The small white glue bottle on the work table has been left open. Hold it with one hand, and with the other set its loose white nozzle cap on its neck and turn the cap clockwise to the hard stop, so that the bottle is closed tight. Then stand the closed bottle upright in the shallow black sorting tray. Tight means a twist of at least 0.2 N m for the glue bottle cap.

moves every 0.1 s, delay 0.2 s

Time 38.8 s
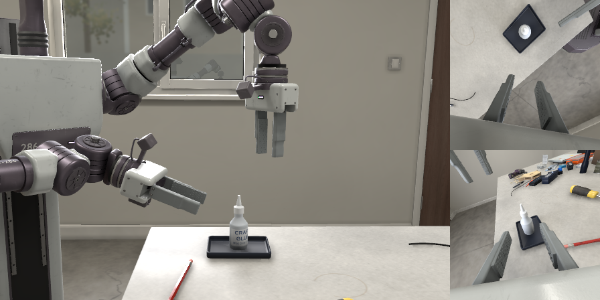C509 R492559443593534486486500401055e397536388 L523540457500600500445500584039e498458514

hold
hold
hold
hold
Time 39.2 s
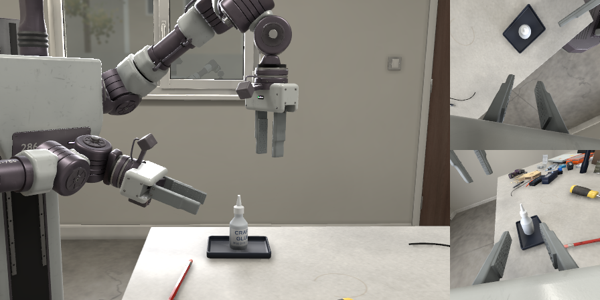C509 R492559443593534486486500401055e397536388 L523540457500600500445500584039e498458514

hold
hold
hold
hold
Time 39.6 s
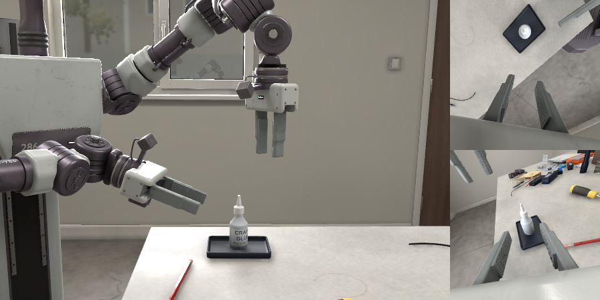C509 R492559443593534486486500401055e397536388 L523540457500600500445500584039e498458514

done
